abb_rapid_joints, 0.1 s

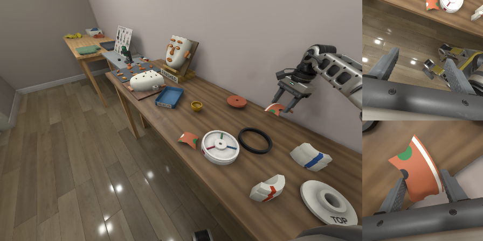R joints 74 58 -59 48 -104 98 -104, 490 -537 91, 0 7 -100, 100 1 0, 60. L joints 103 66 -32 122 -48 109 22, 255 221 405, 31 -44 -85, -82 -57 0, 79. Torso joints 416. Base. Head -10 44. Camera 121 -14 433, 71 -13 -69, -17 -98 0
T_ROB_R: MoveAbsJ [73.6,58.4,-59.1,48.4,-103.6,97.7,-103.5], vmax, fine, tool0;
T_ROB_R: g_MoveTo 60.4;
T_ROB_L: MoveAbsJ [103.1,66.3,-32.2,121.9,-48.4,109.3,22.0], vmax, fine, tool0;
T_ROB_L: g_MoveTo 79.3;
Set_torso [416.2];
Set_base [0.0,0.0,0.0];
Set_head [-10.0,44.0];

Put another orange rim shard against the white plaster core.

T_ROB_R: MoveAbsJ [74.1,58.5,-58.9,49.3,-103.5,98.8,-101.7], vmax, fine, tool0;
T_ROB_R: g_MoveTo 56.9;
T_ROB_L: MoveAbsJ [103.1,66.4,-32.1,121.9,-48.4,109.3,22.0], vmax, fine, tool0;
Set_head [-10.0,43.9];
